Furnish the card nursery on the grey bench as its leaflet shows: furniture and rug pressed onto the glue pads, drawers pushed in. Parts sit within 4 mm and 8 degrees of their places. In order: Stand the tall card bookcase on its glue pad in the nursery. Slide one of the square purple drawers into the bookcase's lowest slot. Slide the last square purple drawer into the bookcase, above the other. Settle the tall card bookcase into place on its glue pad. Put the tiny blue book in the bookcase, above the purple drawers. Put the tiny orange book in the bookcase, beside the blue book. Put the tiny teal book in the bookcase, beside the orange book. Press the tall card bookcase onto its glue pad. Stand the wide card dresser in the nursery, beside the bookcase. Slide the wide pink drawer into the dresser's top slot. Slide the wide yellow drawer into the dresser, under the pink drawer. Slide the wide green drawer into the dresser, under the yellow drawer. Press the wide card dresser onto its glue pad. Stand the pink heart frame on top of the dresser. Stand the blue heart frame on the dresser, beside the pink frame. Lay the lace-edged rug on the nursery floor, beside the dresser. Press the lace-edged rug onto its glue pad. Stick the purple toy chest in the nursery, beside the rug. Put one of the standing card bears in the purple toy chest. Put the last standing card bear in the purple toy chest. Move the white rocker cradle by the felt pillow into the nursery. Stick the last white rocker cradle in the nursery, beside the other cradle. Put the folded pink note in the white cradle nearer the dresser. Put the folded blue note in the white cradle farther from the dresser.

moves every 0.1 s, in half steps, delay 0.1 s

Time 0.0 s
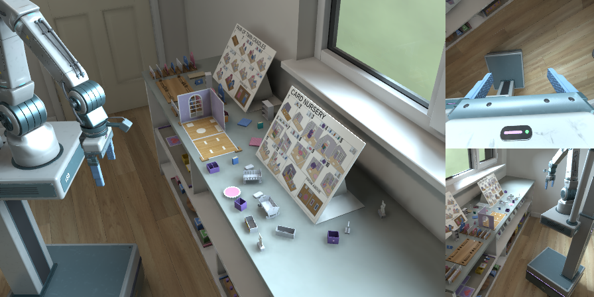C536 R414685485500600499496499400110e357572526

hold
B505500498
B516500494
B531500488
B545499482
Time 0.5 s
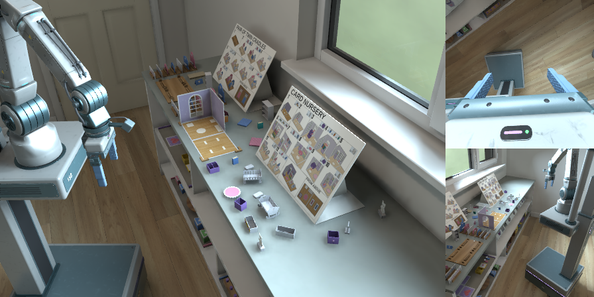C536 R419685483501600499495499400110e363572525

B553499478
B556499477
B554499479
B547499481
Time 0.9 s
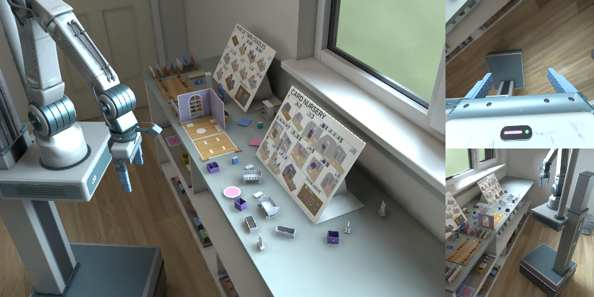C536 R439685475500600499488499401110e386572521

B535499487
B520500493
B508500502
B507500513
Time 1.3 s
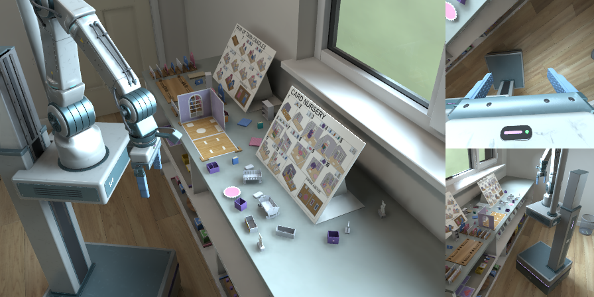C536 R448685472500600499485499401110e396572518

B515500527
B525501542
B533501555
R501500503 B539502564
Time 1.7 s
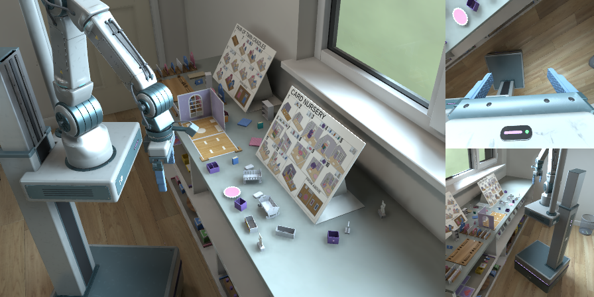C536 R463685481501600500497500400110e407572521

B543503570
R504500502 B546503574
B546503574
B545503572
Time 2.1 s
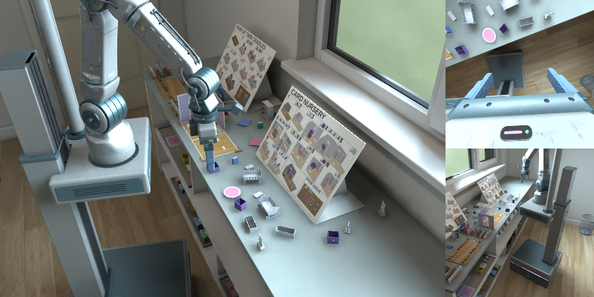C536 R493685502501600500518499402110e428572530

B541503567
B536502557
B529502546
B521501533
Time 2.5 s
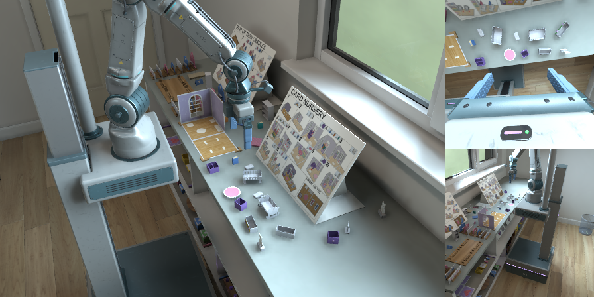C536 R512685525500600500535499406110e444572540

R496500498 B512501519
hold
R497498496
hold
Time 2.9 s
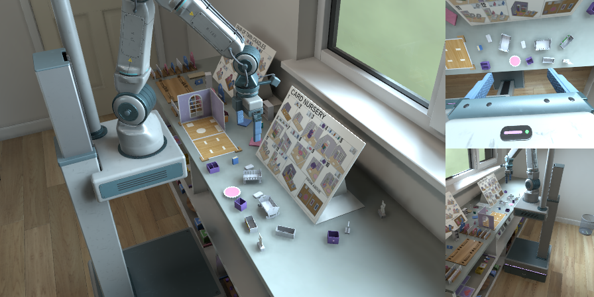C536 R515685529501600500539499408110e447572542

hold
hold
R495496524 B500500500
R489492550
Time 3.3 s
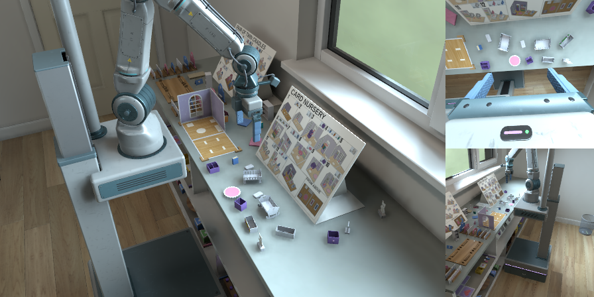C536 R515685531501600500538500408110e446572543

R482488578
R480486595501502498500
R477486605
R476488608501502498460
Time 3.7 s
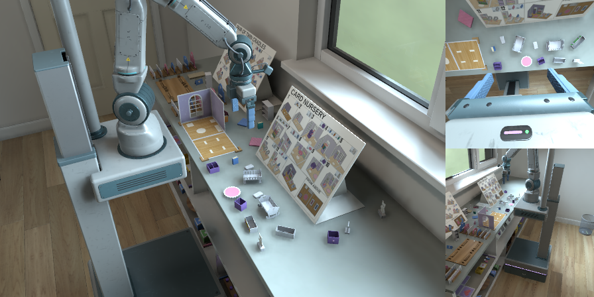C536 R510682553502600500537499407110e439570547

R477496609502502496460
R478504607503504495460
R478510607503504495468
R478514607504504493500
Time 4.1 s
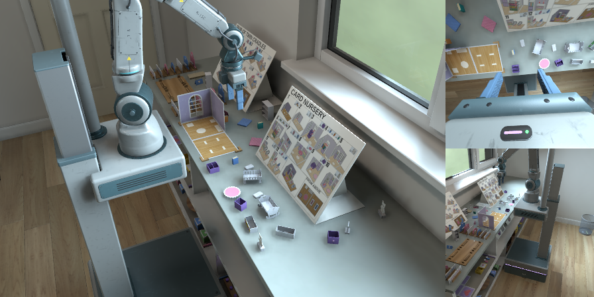C536 R505683577506600501535499406049e436570550

R478520607504504491500
R479526606504506491500
R479528606504506491500
R481530607504506491500
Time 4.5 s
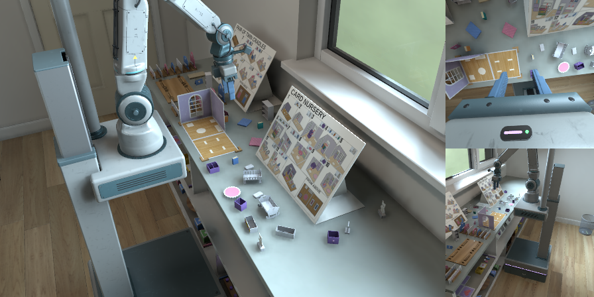C536 R501687598512599503531499405049e442571555

R481530607504506491500
R482530605504506491500
R480530604504508491500
R479530606503508490500
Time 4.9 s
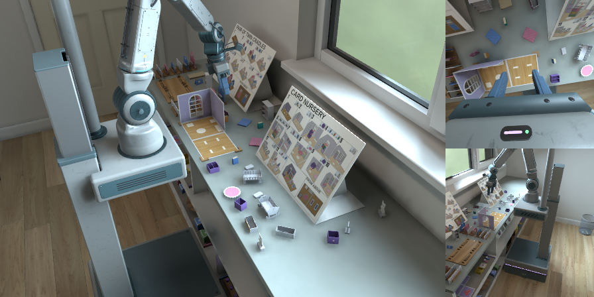C536 R496694621519598505526499404049e450575566

R479532606503506490500
R480532604504506488500
R480530604504506488500
R480528604503506490500
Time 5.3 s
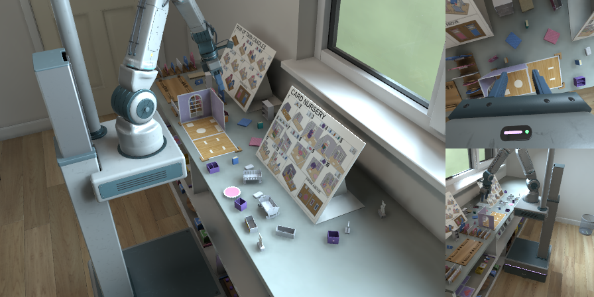C536 R491701644527596505522499402049e454582583

R482530605504508491500
R482530605503508490500e498548581
R479528606503506490500e494552580
R479528606503504490500e489556577
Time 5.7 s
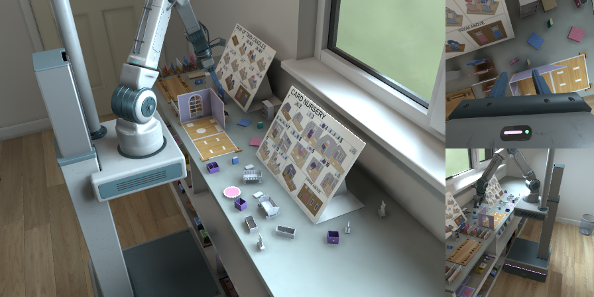C536 R486708670534594505516499401049e453592601

R479528606503504490500e487560576
R479526606502504492500e485564575
R480524608503504495500e482570572
R478522607503504495500e482576567
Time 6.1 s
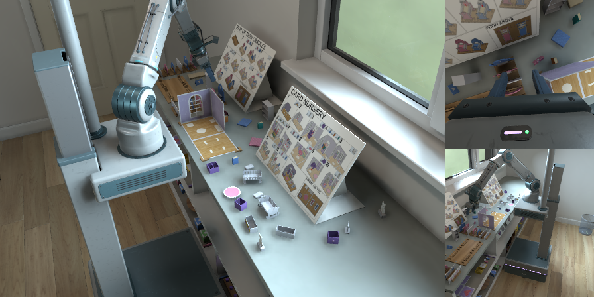C536 R481714693539592504512500401049e450606618

R478520607503502495500e484584564
R478518607502500496500
R479518606501500498500
R479516601501500498500
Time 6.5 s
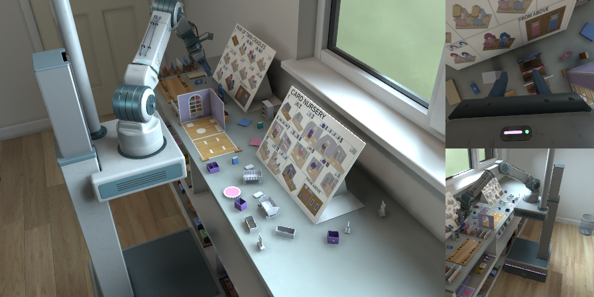C536 R477717713541591504511500401049e447627631

R483512581501500498500
R489508555
R497504528
hold
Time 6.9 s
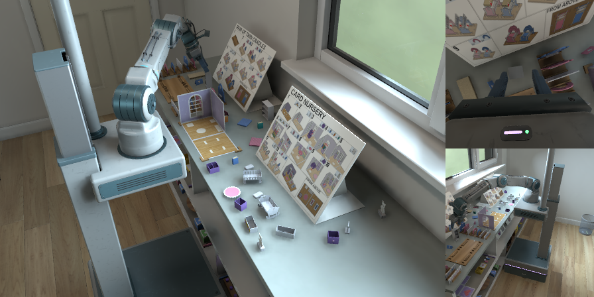C536 R474720726542591504511499401049e442645638

hold
hold
hold
R504516506501494498500
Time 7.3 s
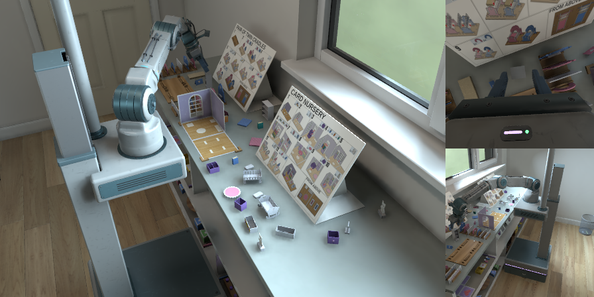C536 R474720726542591504511500401049e442645638

R505534509501486498500
R503546508
R501544503
R500536500
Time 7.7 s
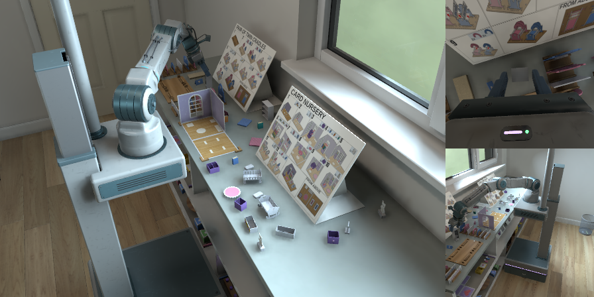C536 R475728728542590507517500401049e443650639

R500526500
R500512500
hold
hold
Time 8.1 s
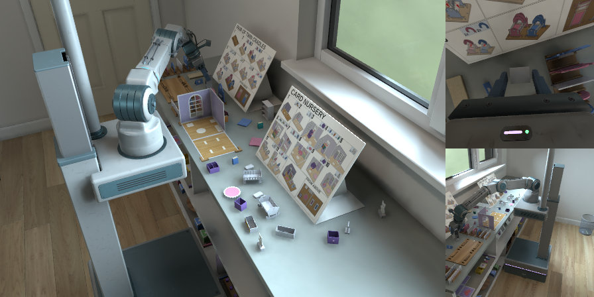C536 R475732728542590507517500401049e442653639

R501498498500500500481
hold
R500500500
hold
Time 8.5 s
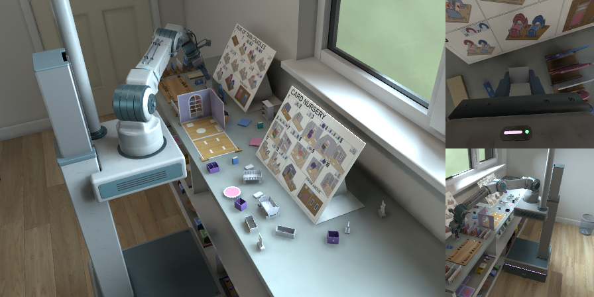C536 R475732727542590507517500401034e442653639

R500500500
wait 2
R499478497
R496452494
R490426479500498500500
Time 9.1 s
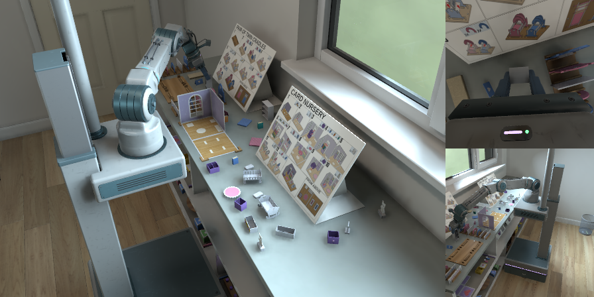C536 R475729727542590507517500401035e443648639

R481416462
R477408451500498500500e504380460
R475408447500498500500
R476410446499498502500
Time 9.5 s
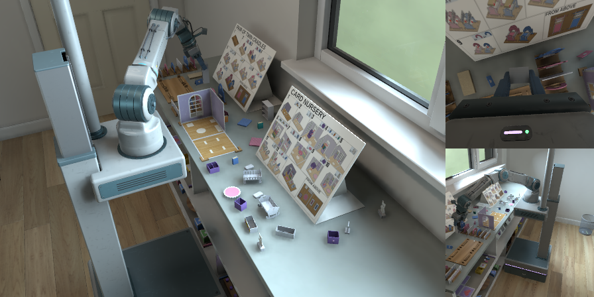C536 R471710719542590509519501402035e443623630

R476412439499498502500
R484418429
R491428420498498499500
R497442411
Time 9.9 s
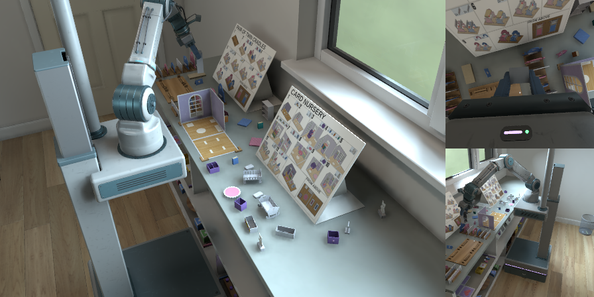C536 R467692705542590510521501402035e441602616

R503454403
R511466396499500502500
R516476394
R519486393
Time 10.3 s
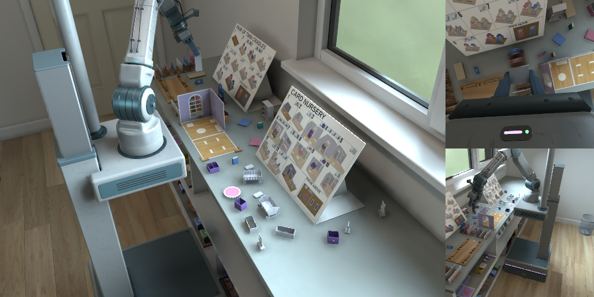C536 R468683684542590510522501402035e440586599

R521494394
R524502396
R526512397
R525532405497496501500
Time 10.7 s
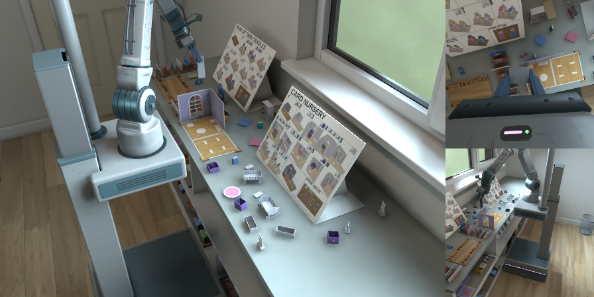C536 R473682662542590510522501402035e438578583

R523554418500494500500
R521578448500492500500
R515594478499490502500
R509604504499490502500e525538572
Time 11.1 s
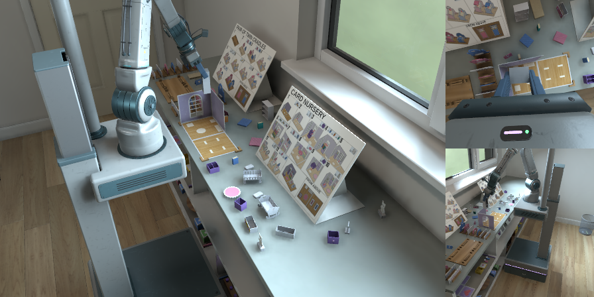C536 R478696647541590512527501404035e440579584

R505604516500490500500e518548585
R505598522500490500500e506554588
R504592524500492500500e496556585
R502574519503494499500e491548567
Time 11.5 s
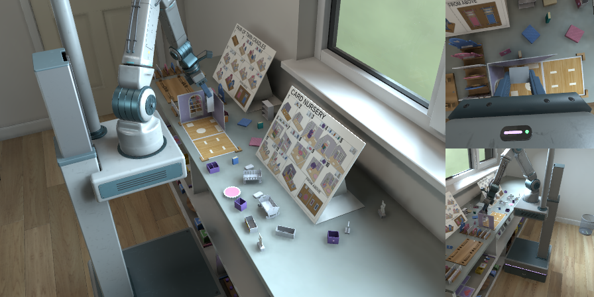C536 R479718651539591514534500406035e442590603

R502550514503494499500e489536546
R501522507e491518522
R499506502e496506507
hold
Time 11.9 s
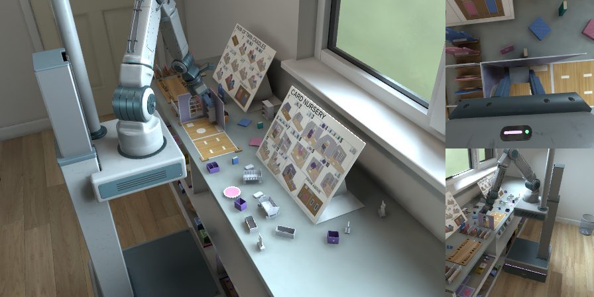C536 R479728653539591516537501407035e441595609

hold
R505506509
R507512517
R507514517
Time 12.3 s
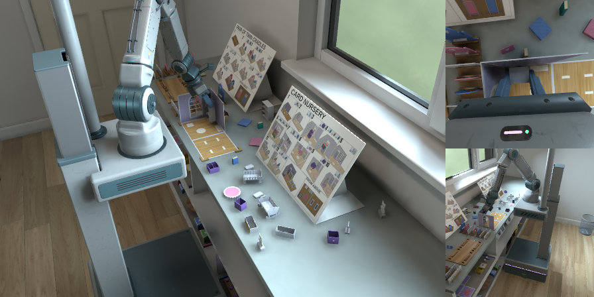C536 R480729654539591516537501407035e442596611

R504512511502498501500
R500512504
R499510502
R500506500
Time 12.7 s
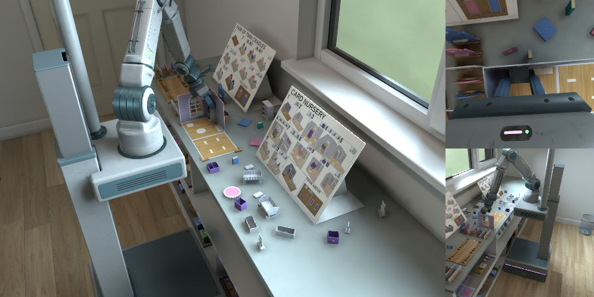C536 R480732656539591517538501407035e441598613

hold
hold
R500504500499500502510
hold
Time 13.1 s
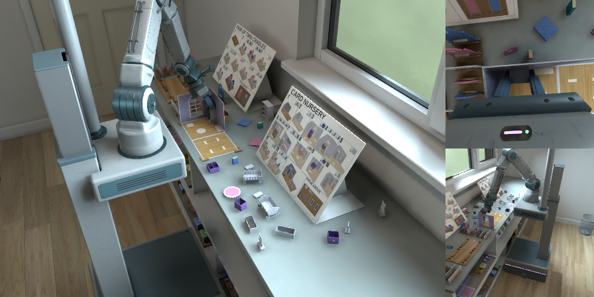C536 R480732656539591517537502407039e441598613

hold
hold
R501498498
R501488498
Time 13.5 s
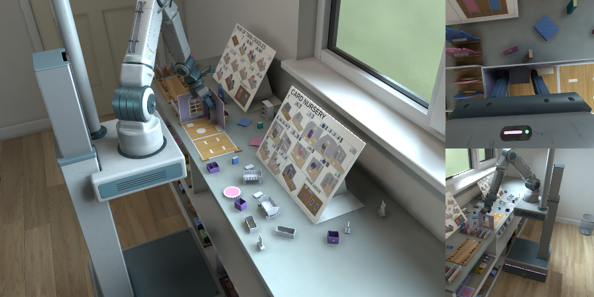C536 R480732656538591517538501407045e442599613

R500476500
R500464500
R500460500
R500464500
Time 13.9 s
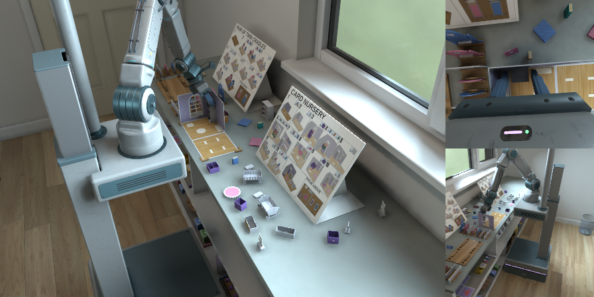C536 R481725656538591517537502407045e444594607

R500470500
R500482500
hold
hold
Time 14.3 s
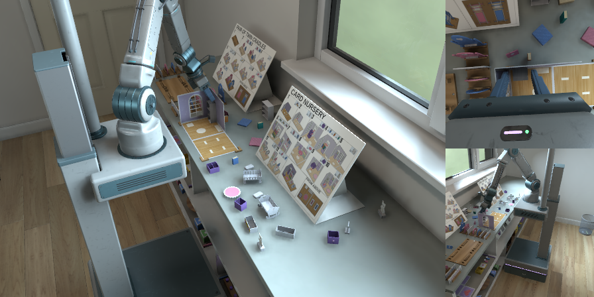C536 R480721656538591517537501407045e445591604

hold
R487482494
R470464488
R450450480
R435448474
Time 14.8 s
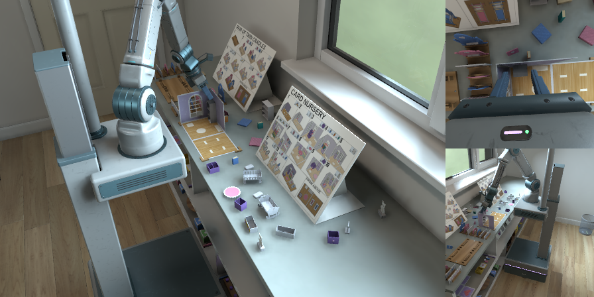C536 R474714654538591517537502407045e442586598

R424462469
R418478466
R429492472
R438500476
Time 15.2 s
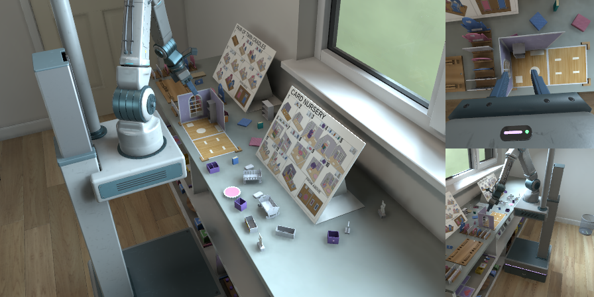C536 R458708647538591517537502407045e434581590

R433508474498500499500
R422518468
R422534468
R432550471
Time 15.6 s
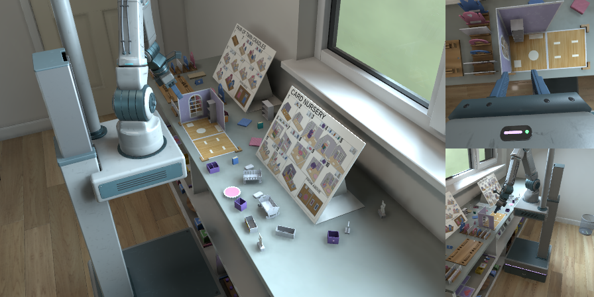C536 R444711642539591517537501407045e426581592

R450550480
R468538489
R484520492
hold
